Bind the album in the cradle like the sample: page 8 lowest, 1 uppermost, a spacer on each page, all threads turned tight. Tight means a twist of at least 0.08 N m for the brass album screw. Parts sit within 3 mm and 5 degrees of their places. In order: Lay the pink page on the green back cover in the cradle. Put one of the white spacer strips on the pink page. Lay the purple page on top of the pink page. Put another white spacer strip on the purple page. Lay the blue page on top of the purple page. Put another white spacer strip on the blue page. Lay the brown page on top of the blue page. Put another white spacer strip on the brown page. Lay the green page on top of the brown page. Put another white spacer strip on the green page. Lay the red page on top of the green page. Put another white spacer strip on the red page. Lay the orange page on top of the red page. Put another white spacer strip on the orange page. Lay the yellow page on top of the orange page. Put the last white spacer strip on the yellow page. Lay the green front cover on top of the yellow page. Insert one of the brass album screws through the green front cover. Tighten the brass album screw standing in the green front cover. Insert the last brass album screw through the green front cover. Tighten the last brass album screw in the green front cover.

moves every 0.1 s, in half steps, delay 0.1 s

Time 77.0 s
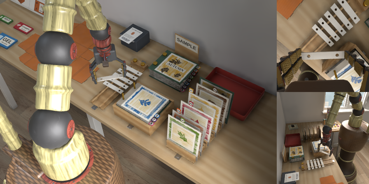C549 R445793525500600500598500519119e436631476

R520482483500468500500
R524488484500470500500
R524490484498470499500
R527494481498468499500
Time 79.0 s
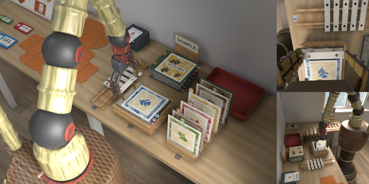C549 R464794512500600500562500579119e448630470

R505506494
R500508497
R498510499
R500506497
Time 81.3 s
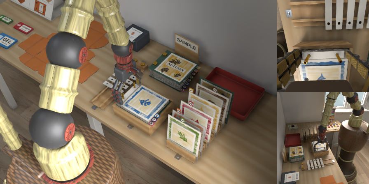C549 R465805511500600499562501579128e452638477

R501496496
hold
hold
R500448497
R504402495502500501460
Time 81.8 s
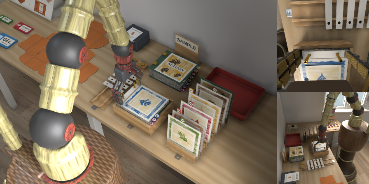C549 R465804511500600499562501579128e452638477

R522388490505500504460
R541402480505502510460
R563412475507502514500
R577420471508500515460
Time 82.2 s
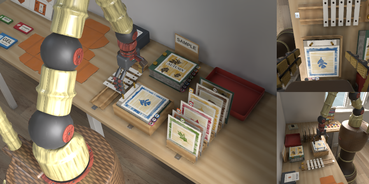C549 R471782508495600503562500578124e451623462

R581424470510500516460
R581426470510502516460
R581432467510502516460
R585442468510500516460
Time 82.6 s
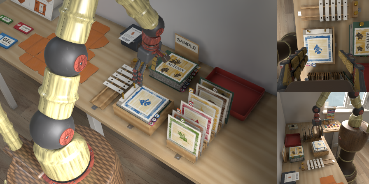C549 R489766502483598511563502578090e459616446

R590456466508500518460
R595468466510502516460
R601482465510502516460
R601490465510502516460
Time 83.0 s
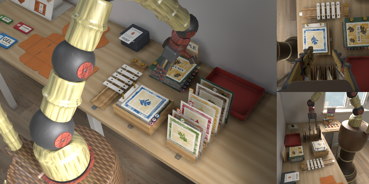C549 R509757496471594519563504578053e470617437

R604496465510502516465
R604500465510502516500
R604502465511500515500
R604502465510500513500
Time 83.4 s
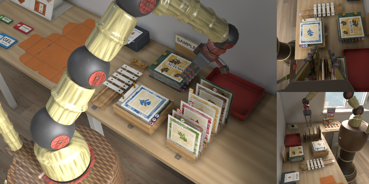C549 R532757488459587526563506578017e488626433

R602502467508502515500
R600502467510502516500
R591508468511502515500
R583516468508502512500
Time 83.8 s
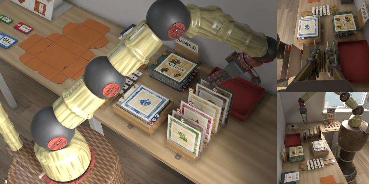C549 R555757481449579533562508578014e506642428

R567532468507502511500
R556544469508502509500
R543554468506502508500
R536552470505500507500
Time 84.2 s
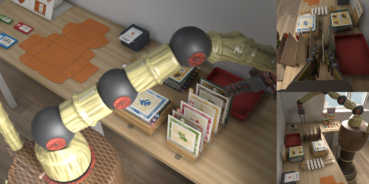C549 R570765474442572538562509578014e520662423

R518534482
R502510494
hold
R494494500500502500500
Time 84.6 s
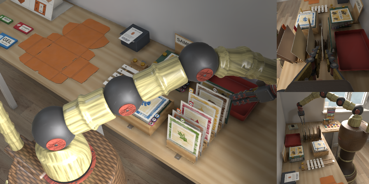C549 R575772470440570539562509578014e525674421

hold
R498498499500500500500
hold
hold
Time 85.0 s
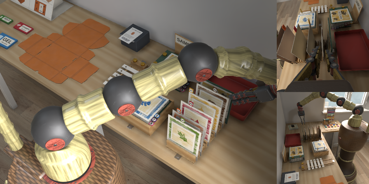C549 R575772470440570539562509578014e525674421

R493496502
R492496503
hold
hold
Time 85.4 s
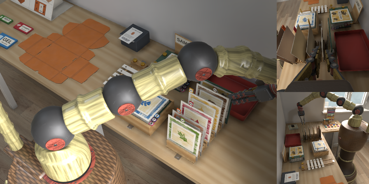C549 R574772471441570539562509578014e525674421

hold
R482512508
R467528517
R461538521
R466534521
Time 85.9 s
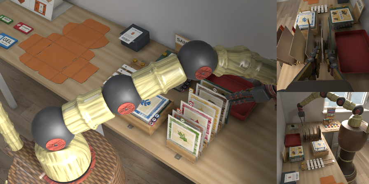C549 R571775473440570539562509578014e524673423

R480518511
hold
hold
R496496499500498497486
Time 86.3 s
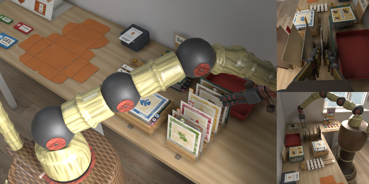C549 R567780476441570539562509578014e524673424

hold
R496496502500500500500
hold
R497496497
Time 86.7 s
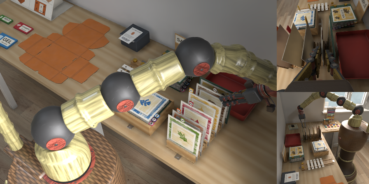C549 R567780476441571539562509578012e524673425

hold
hold
hold
hold
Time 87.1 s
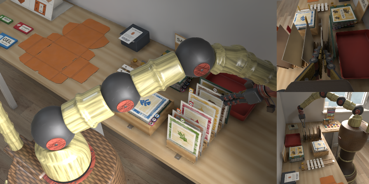C549 R567780475441571539562509578001e524673425

hold
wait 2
R497476500
R497454503502500501500
R495428509505500507500
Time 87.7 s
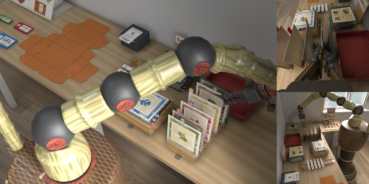C549 R567777476441570539562509578001e523672425

R490414515508502512500
R487402518513502516500
R486396520514502517500
R489394519514502517500
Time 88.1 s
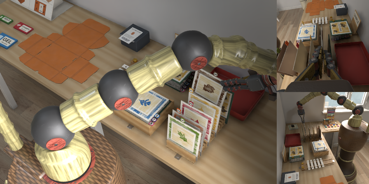C549 R565759479435562544562509578001e521666424

R489392519514502517500
R486394520516502519500
R484396518514502520500
R475412513511504520500
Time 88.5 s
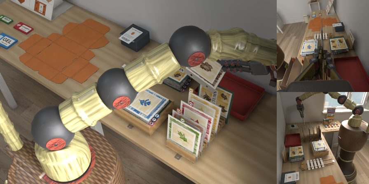C549 R563737484429549551562509578001e519661423

R464430506509508521500
R441460495503514524500
R425488483496516526500
R415504477492518528500
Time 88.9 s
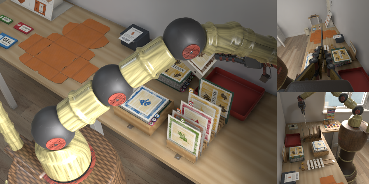C549 R554725484427535559566516573001e515653420

R415510477489520528500
R413514478489520528500
R413514475491518529500
R412514474491518529500
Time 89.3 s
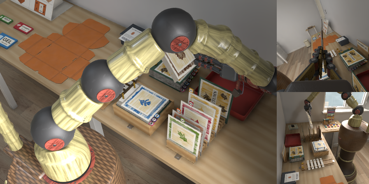C549 R536728479431524568571535561001e509642416

R410516476488520529500
R412520477488520529500
R416522478491520529500
R423526482491520529500
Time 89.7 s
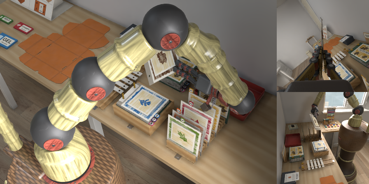C549 R517732475438514577570555546001e504635411

R429530484489518528500
R437534488489518528500
R443538490489520528500
R447542491489520528500
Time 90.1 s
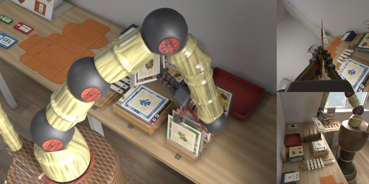C549 R503739472448508585562572531001e504636408

R453546494491518526500
R460550497491518526500
R466554500491518526500
R472556502492518525500
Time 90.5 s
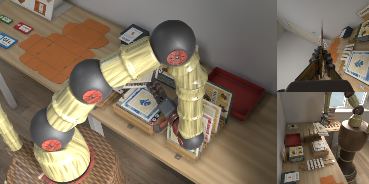C549 R494750471460504592549586517001e508643406

R478560505490518523500
R482566506489520525500
R482572506491520526500
R484572507491520526500
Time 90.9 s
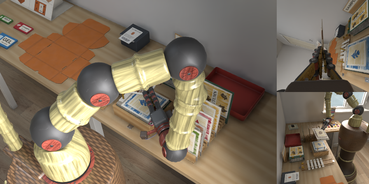C549 R490765472473504596533594505001e516657406

R485572508489520528500
R485570508489520525500
R485564505490518521500
R489552504494510513500
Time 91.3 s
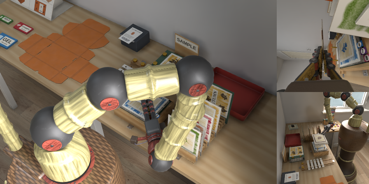C549 R488781474486506599514599496001e522675409

R494540500498504506500
R497522500
hold
hold
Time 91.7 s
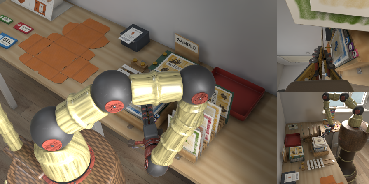C549 R487789474489507599509599494001e524685410

hold
R497498497
R497502497
R497504500
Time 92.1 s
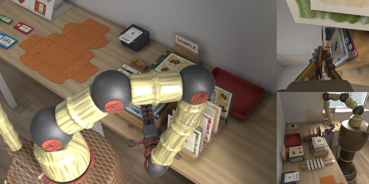C549 R487789474489508599509599493001e524685410

R497506500
R497510500
R497512500
R498506499
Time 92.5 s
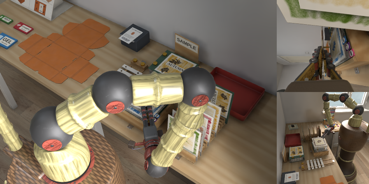C549 R487791474489507599509599494001e524687410

hold
hold
R496510499
R497526500
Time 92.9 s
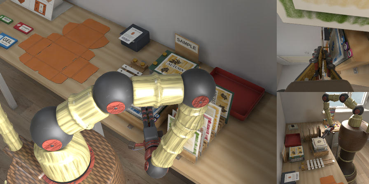C549 R487793474489508599509599493001e524688410

R497532500
R497530500500500500510
R497516500500500500503
R497504500
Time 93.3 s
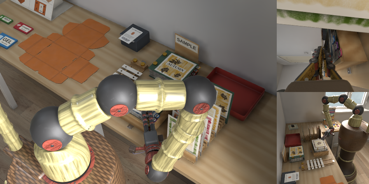C549 R487800474489507599509599494001e525696410

R497498500498500499500
hold
hold
hold
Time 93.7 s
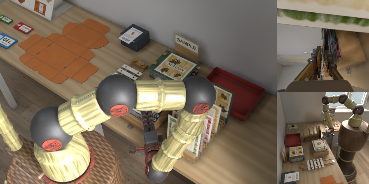C549 R487800474489508599509599493008e525696410

hold
hold
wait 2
R498498499
hold
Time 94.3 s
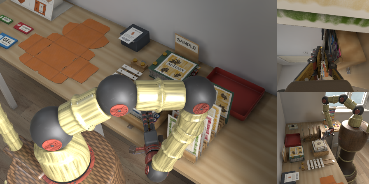C549 R487800474489508599509599493008e525696410

hold
hold
R503498487
R511498472
